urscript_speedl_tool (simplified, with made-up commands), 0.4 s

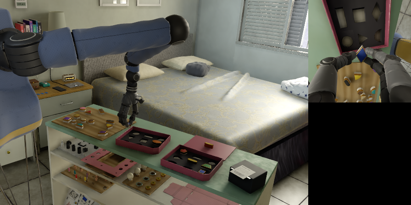R -111 706 1576, -7 99 -9, -60 -11 -79, 21, tips 0 -20 176, 15 24 178, -15 23 178. Base. Camera 798, 2 35 94, 100 -5 0

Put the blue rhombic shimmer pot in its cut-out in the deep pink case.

speedl(in_tool([0.220, 0.085, 0.035, -0.08, 0.06, -0.42]), a=5)
rq_move(244)
set_thumb([0.000, 0.000, 0.000])
set_index([0.000, 0.000, 0.000])
set_middle([0.000, 0.000, 0.000])
set_base([0.000, 0.000, 0.000])
